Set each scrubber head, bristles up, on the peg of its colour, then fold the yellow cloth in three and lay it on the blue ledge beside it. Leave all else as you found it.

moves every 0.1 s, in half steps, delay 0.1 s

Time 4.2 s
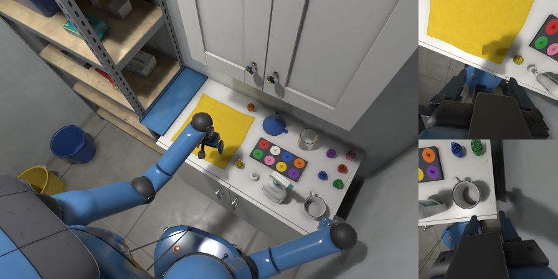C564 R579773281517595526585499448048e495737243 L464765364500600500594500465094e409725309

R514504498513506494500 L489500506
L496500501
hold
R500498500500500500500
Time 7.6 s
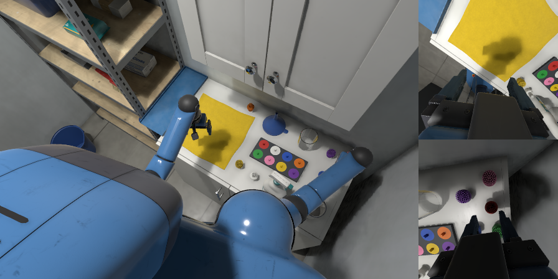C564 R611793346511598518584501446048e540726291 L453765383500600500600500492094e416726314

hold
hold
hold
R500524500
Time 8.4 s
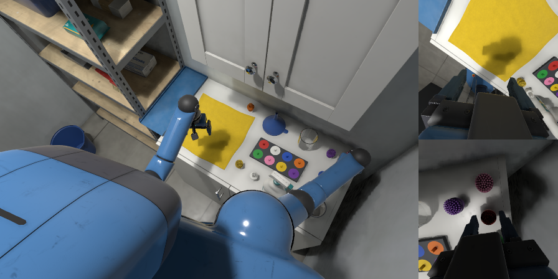C564 R613804347511598517583500445048e543723293 L453765382500600500600500492094e416726314

hold
hold
R497498499
hold
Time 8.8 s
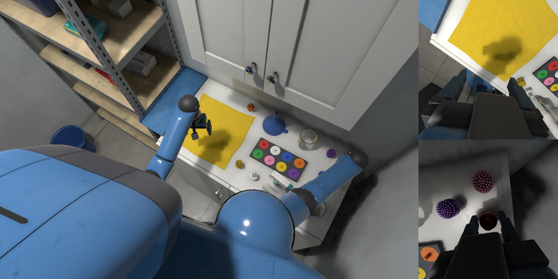C564 R613806347512598517583500445048e543723294 L453765382500600500600500492094e416726314

R500500500500500500478
hold
hold
hold
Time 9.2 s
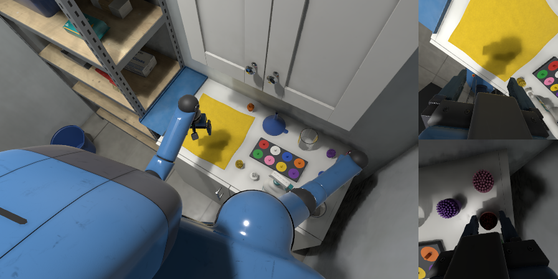C564 R613806347512598517583500445043e543723294 L453765383500600500600500492094e416726314

hold
hold
R498484501
R496458501501502502500
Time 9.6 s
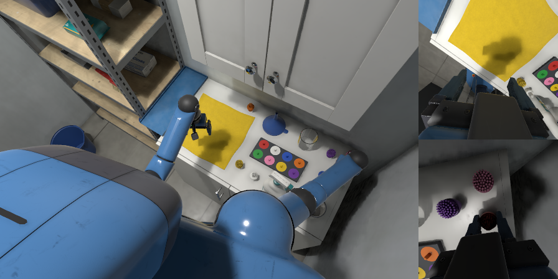C564 R613806347512598517583500445036e543723293 L453765382500600500600500492094e416726314

R480436504499504504500
R457424510500508506500
R438422516499512509500
R429426521497512511500
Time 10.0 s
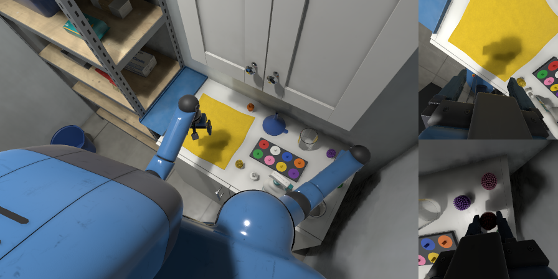C564 R606791349510598517580503441036e536728291 L453765382500600500600500492094e416726314

R426434524497512509500
R423440529496514508500
R418450533496514506500
R415462536494514502500
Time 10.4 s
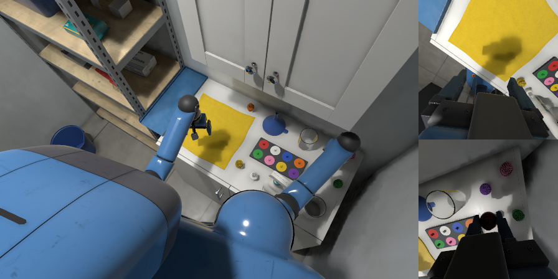C564 R590777355506599514574505433036e528730292 L453765382500600500600500492094e416726314

R412476539493516498500
R409484542492516496500
R409494542494514496500
R410504540496514493500
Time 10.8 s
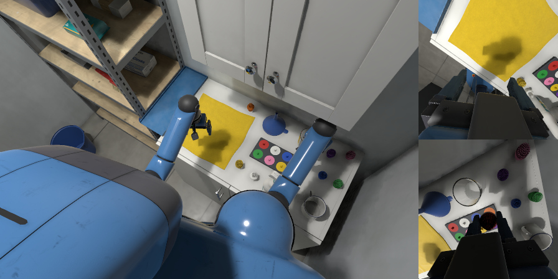C564 R570772364509599508565500424036e520732294 L453765382500600500600500492094e416726314

R412514539498514492500
R414524540498514494500
R415544536499514496500
R504504505500500500500
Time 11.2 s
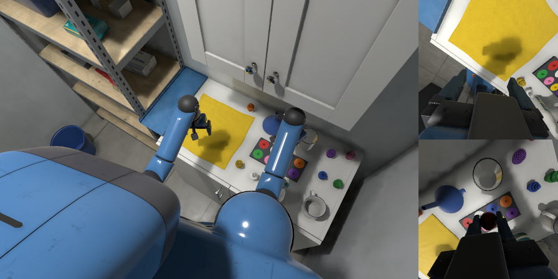C564 R552774372516599506557496418036e514731297 L453765381500600500600500492094e416725314

hold
R515502506498500501500
hold
hold
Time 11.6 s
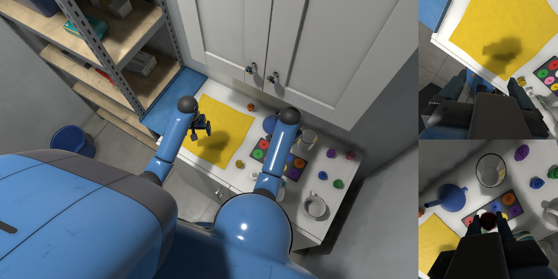C564 R554773372516599506557496418036e515732297 L453765382500600500600500492094e416726314

R501502504500500500500
R501496504
R499490504
R499488503
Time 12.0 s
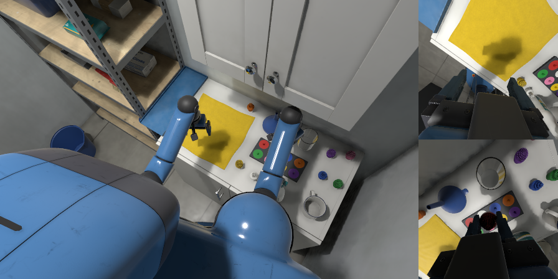C564 R554772373516599507557496418036e515732297 L453765382500600500600500492094e416726314

R499488503
hold
hold
hold
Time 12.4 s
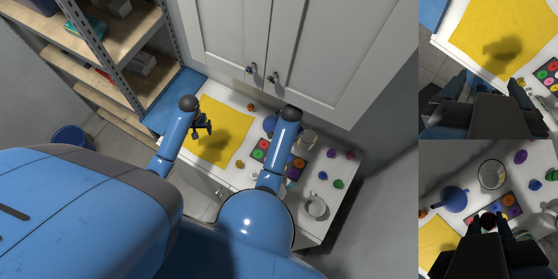C564 R554770373516599506557496418036e515731298 L453765383500600500600500492094e416726314

hold
L500498500
Re499490498 L501488502e500488500
Re499480496 L500480500e500478500
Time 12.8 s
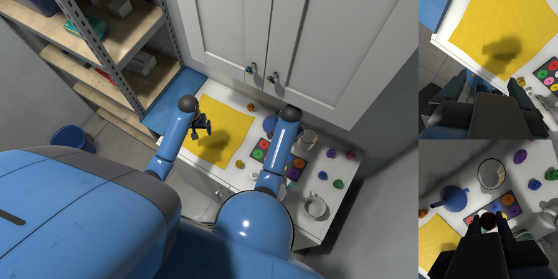C564 R553770373516599506557496418036e515731297 L453765382500600500600500492094e416725314

Re498476494 L499478498e500474500
R499498498e499482496 L499482498e500480500
Re499490498 L499488498e500488500
R500500500
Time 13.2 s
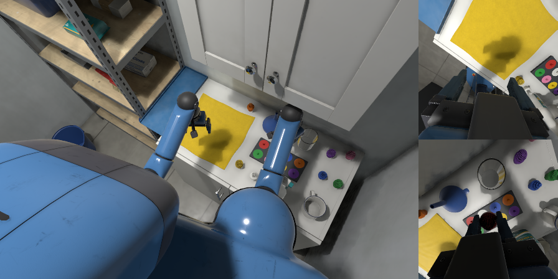C564 R553770373516599506557496418036e514727297 L453760382500600500600500492094e416720314

hold
hold
hold
R496498499
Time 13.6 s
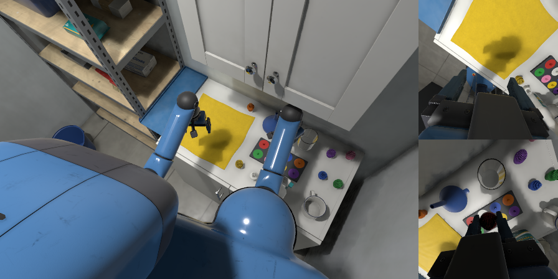C564 R554770373515599506557496418036e514727297 L453760383500600500600500492094e416720314

R478502503504506494500
R457510510509510489500
R440536522504512494500
R430560531501512502500
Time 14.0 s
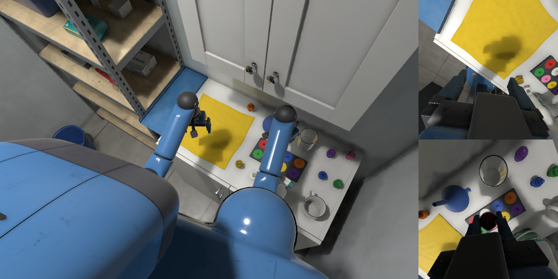C564 R547772375521597509553497415036e510728295 L453760382500600500600500492094e416720314

R430578531499510504500
R437582525504508505500
R448572515505508503500
R463554508504506501500
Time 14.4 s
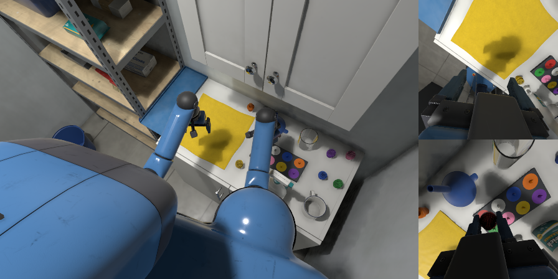C564 R532789381519598508546498411036e507727298 L453760383500600500600500492094e416720314

R480528502
R494508500503500501500
hold
hold
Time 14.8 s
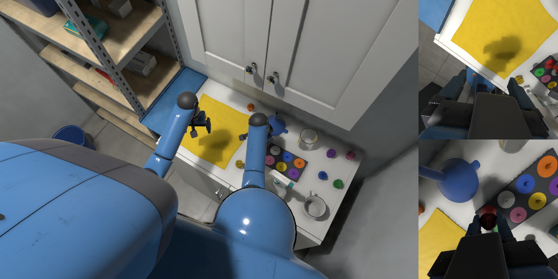C564 R529794382519598509544500410036e506727298 L453760382500600500600500492094e416720314

R499514498
R497530499
R497530499
R500522500
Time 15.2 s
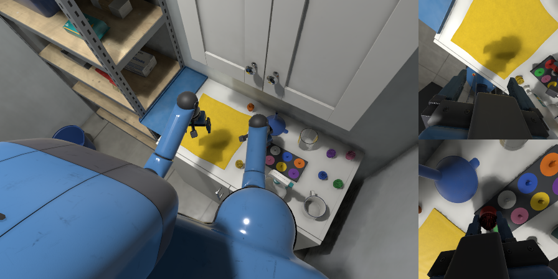C564 R528799382519598509544500410036e506727299 L453760382500600500600500492094e416720314

R500518500
R500514500
R500508500
hold
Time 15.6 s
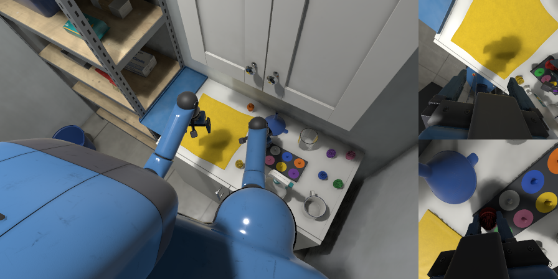C564 R528803382519598509545500410036e506726299 L453760382500600500600500492094e416720314

hold
R500500500500500500514
R500500500500500500512
hold
hold
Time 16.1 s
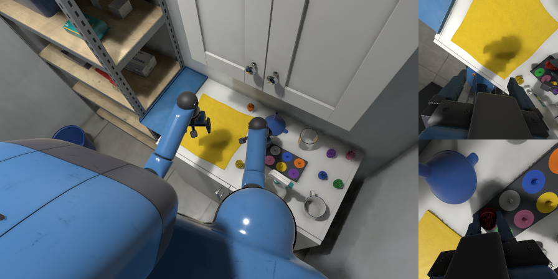C564 R528803382519598509545500410048e506726299 L453760382500600500600500492094e416720314

hold
hold
R499482498
R500454500
R513432500496502499500
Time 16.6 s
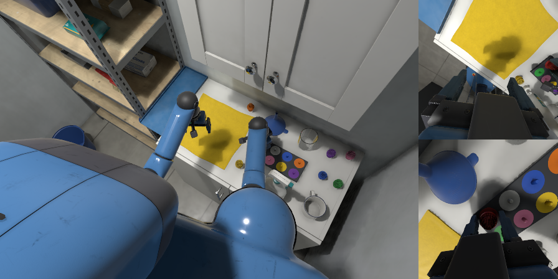C564 R528800382519598509544500410048e506727298 L453760382500600500600500492094e416720314

R535424499487502500500
R560428497482502502500
R580438493479502500500
R592452485482502502500
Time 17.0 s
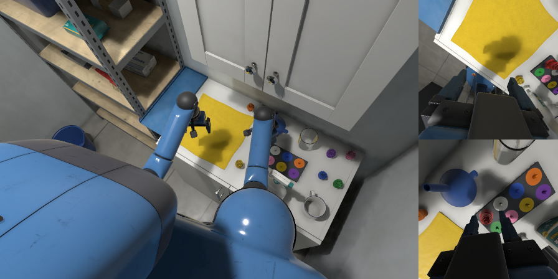C564 R538784381518598500543492410048e511724304 L453760382500600500600500492094e416720314

R597466475487502504500
R596478467494502506500
R595488461498502507500
R593494457502502508500
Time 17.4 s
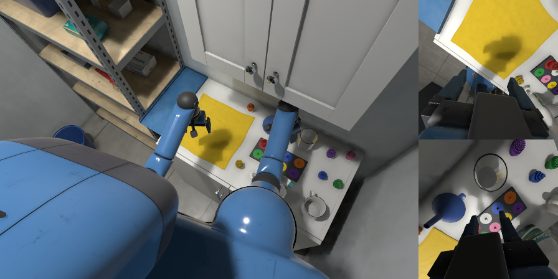C564 R559778375514599492543487411048e520721306 L453760383500600500600500492094e416720314

R593500455504500507500
R593506455504500507500
R591510456504500507500
R591514456504500505500
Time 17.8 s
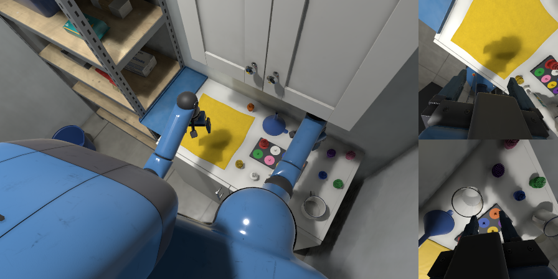C564 R580778365508600495543492410048e530720303 L453760382500600500600500492094e416720314

R591516456504500505500
R590518454504502505500
R591518456504502507500
R580518461504500505500
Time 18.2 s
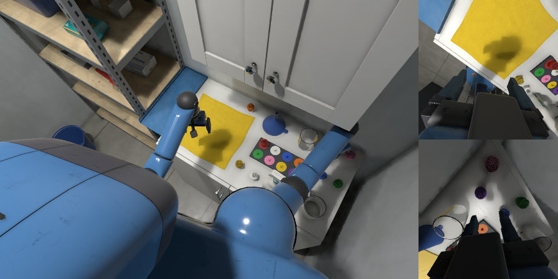C564 R600782355503600498543497410048e542714302 L453760382500600500600500492094e416720314

R563514469503500503500
R539508479
R517502493
R502500499
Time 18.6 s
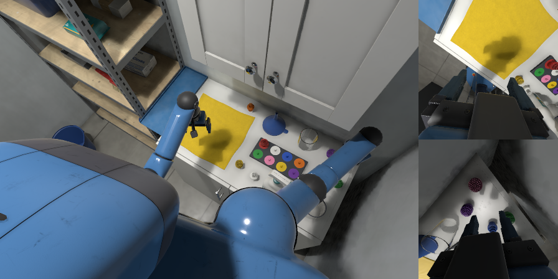C564 R612785349500600500543500410048e550710302 L454760382500600500600500492094e416720314

hold
hold
hold
hold
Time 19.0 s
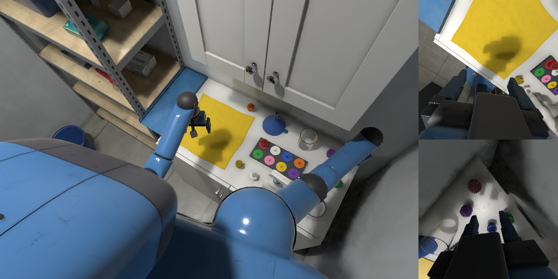C564 R612785349500600500543499410048e550710302 L453760382500600500600500492094e416720314

B498493501
B495484501
L504498499 B493476502
B493474501
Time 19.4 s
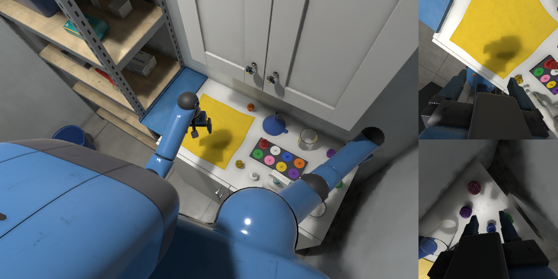C564 R615784349501600499543499410048e555710300 L456760381501600500600499492094e422720312

B494479501
B497489500
R492494502500500500500
hold
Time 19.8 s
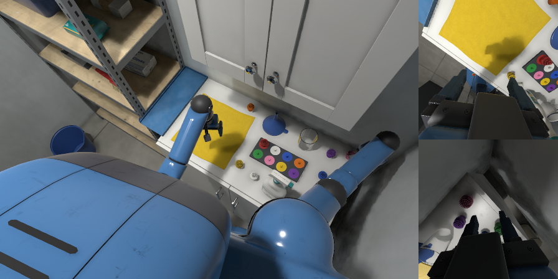C564 R625786345499600500543500410048e562710298 L467760377499600500600501493094e428720310

hold
hold
hold
hold
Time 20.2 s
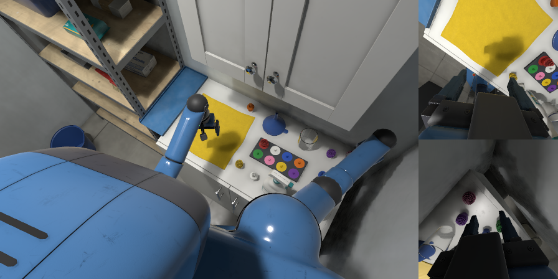C564 R622784347501600500543499410048e561710298 L463760379500600500600500493094e427720310

hold
hold
hold
R492506515503500491500
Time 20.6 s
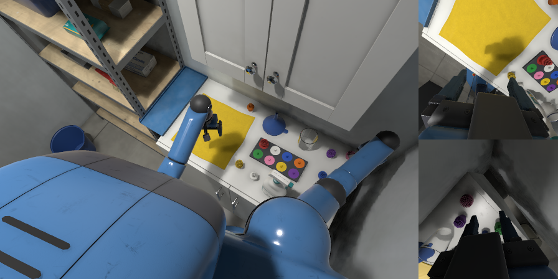C564 R624785346500600500543500410048e561710298 L465760378500600500600500493094e428720310

R495518529508500480500
R497526537513498475500
R501524542516498472500
R500516540515500470500
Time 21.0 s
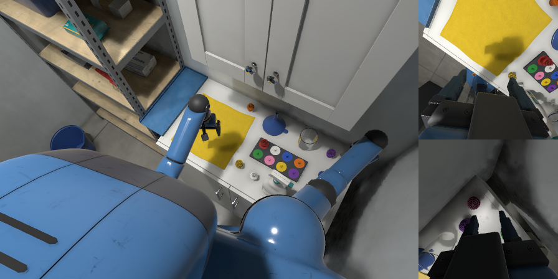C564 R622789353515599507544500410048e554715297 L464760378500600500600500493094e427720310

R502508537515500468500
R503508535517500467500
R505510530517500469500
R507510521513500475500
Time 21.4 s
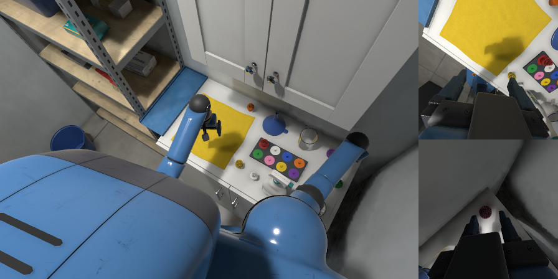C564 R623792361538591518543500410048e546720294 L464760378500600500600500493094e427720310

R507508515508500480500
R504506507
hold
R500498500502500499500
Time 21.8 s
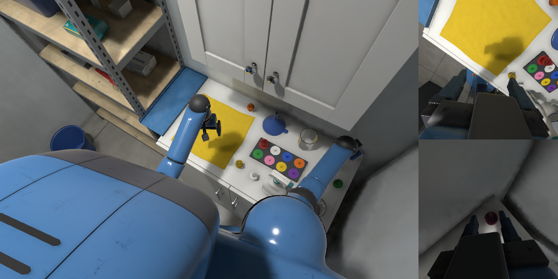C564 R624793363548585522543499410048e544721294 L464760378500600500600500493094e427720310

hold
hold
hold
hold
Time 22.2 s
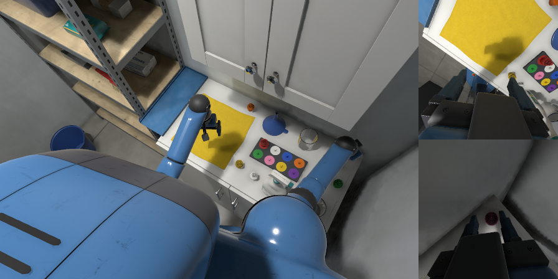C564 R624793363548585523543500410048e544721294 L464760378500600500600500493094e427720310

R502500499
R503500497
hold
hold
R500498500
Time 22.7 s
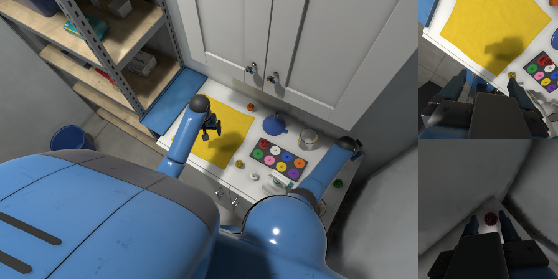C564 R625793363548585523543500410048e544721294 L464760378500600500600500493094e427720310

hold
R502508499
R503524497
R503534497
R501540497
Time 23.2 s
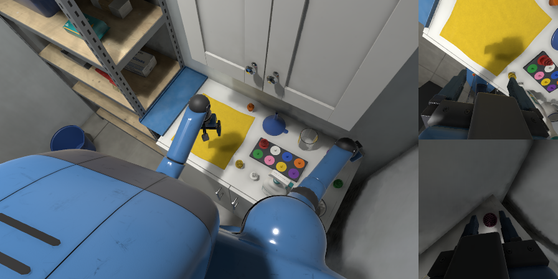C564 R625798363548585523543500410048e545720295 L464760378500600500600500493094e427720310

R500538500
R500534500
R497524499
hold
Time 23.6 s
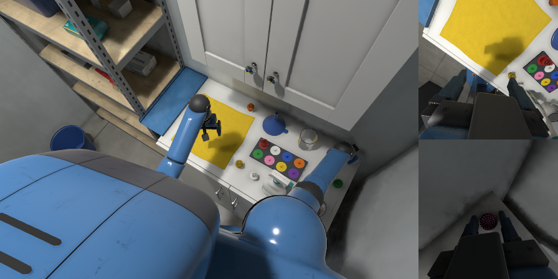C564 R625805363548585523543500410048e549717298 L464760378500600500600500493094e427720310

R500500500
hold
hold
R500500500500498500478
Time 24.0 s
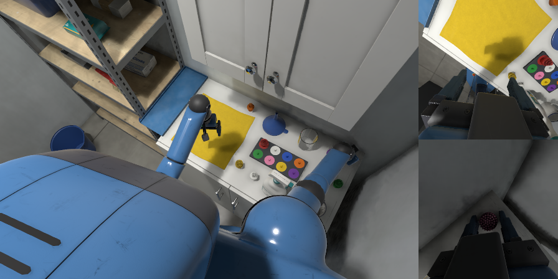C564 R625806363548585523543500410048e549717299 L464760378500600500600500493094e427720310

hold
hold
hold
hold
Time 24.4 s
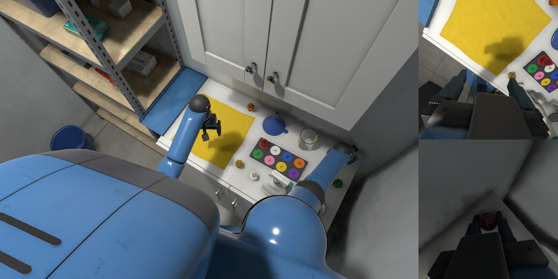C564 R625806363548585524544500410036e549717299 L464760378500600500600500493094e427720310

hold
R497484499
R495458497501500502500
R484442488502500508500
R465436476509498514500
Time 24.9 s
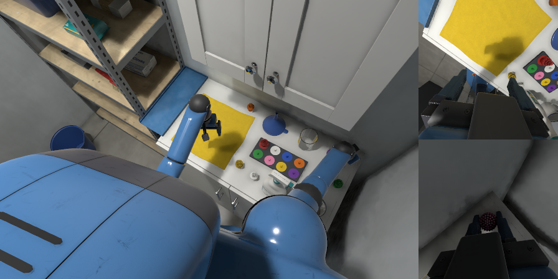C564 R625800362547585524544501410036e544721293 L464760379500600500600500493094e427720310

R448436469512494517500
R437436468513494519500
R429434470511494520500
R422436475508494518500
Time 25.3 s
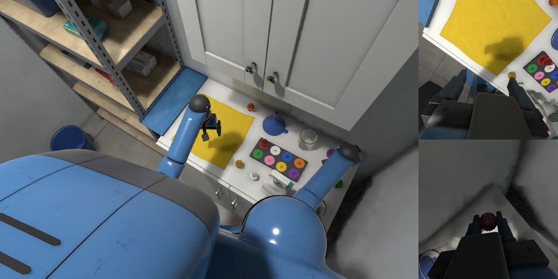C564 R612785356534588533546515413036e533729280 L464760378500600500600500493094e427720310

R418442480506496513500
R414448488504498507500
R408454496501500504500
R406462501497502499500
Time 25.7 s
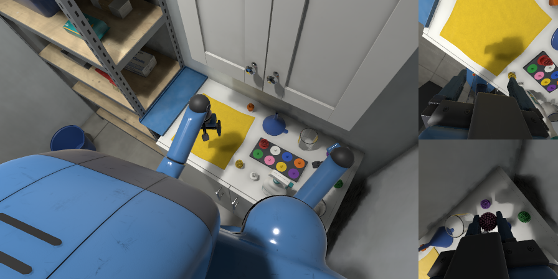C564 R594772352527589537547522415036e523732272 L464760378500600500600500493094e427720310

R404470508494502496500
R403478513493502492500
R404484516492504490500
R403494519490504489500
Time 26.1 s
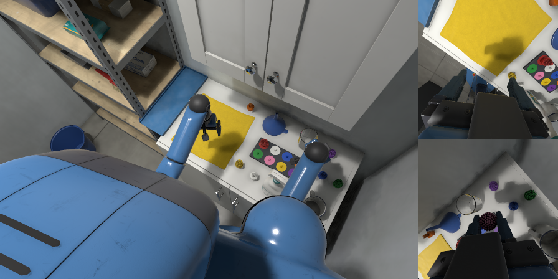C564 R573766354532589533547516413036e516733267 L464760378500600500600500493094e427720310

R405504518489504487500
R407520518491504486500
R413536518492502490500
R423554515493502492500
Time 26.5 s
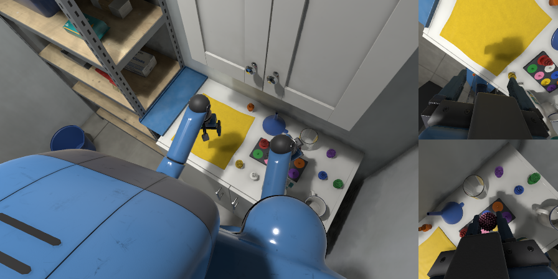C564 R552769359542587525545504411036e513733267 L464760378500600500600500493094e427720310

R432570511496502493500
R444580508498500494500
R455582504
R469570502502500499500
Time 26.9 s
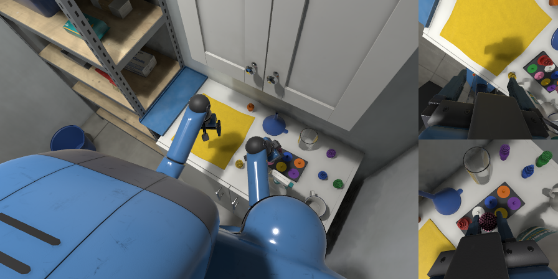C564 R538785361548585522544499410036e512733268 L464760378500600500600500493094e427720310

R479552500
R489526499
hold
R500500500
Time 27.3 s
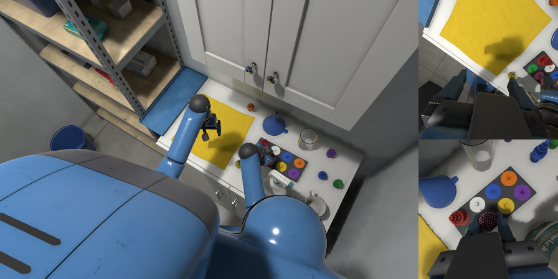C564 R534794361548585523544500410036e512733269 L464760378500600500600500493094e427720310

hold
R500502500
R501516502
R501528504
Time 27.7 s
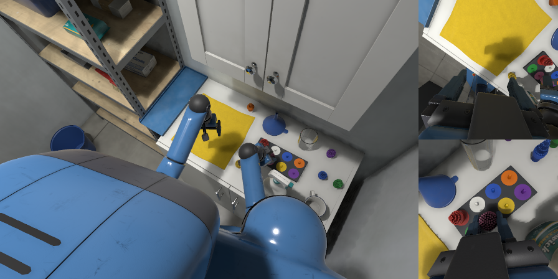C564 R534796361547585523544500410036e512733269 L464760378500600500600500493094e427720310

R501528502
R500522500
R500518500
R500514500
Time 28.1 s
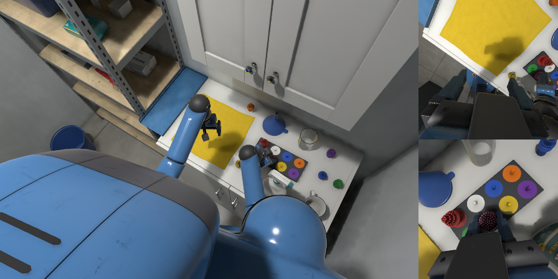C564 R534802362547585523544499410036e512733271 L464760378500600500600500493094e427720310

R500506500
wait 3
R500502500500500500515
R500502500500500500512
hold
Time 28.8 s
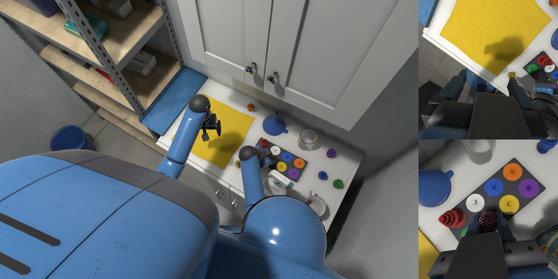C564 R534802362548585523544500410036e512733271 L464760378500600500600500493094e427720310

hold
hold
hold
hold
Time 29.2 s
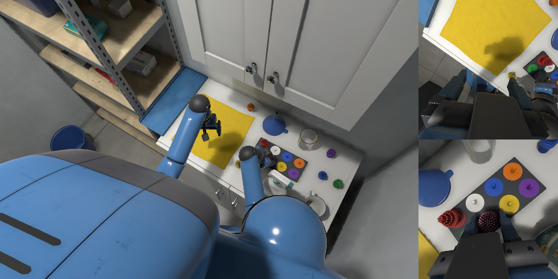C564 R534803362548585523544500410048e512733271 L464760378500600500600500493094e427720310

R500480500
R500450500
R509426495499502503500
R522412489494508506500
